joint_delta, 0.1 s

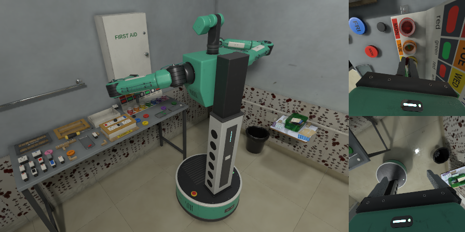R joints 105 80 -94 131 -81 97 -127, 404 -363 1075, 0 0 -100, -1 -100 0, 110. L joints 68 56 -83 95 -103 80 -56, 593 351 850, 0 -1 -100, 100 -10 0, 9. Torso joints 655. Base. Camera -866 780 1605, 75 -40 -53, -49 -87 -3

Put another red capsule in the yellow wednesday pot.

R501500500500501500500500 L497444493463489497483499 B500500500
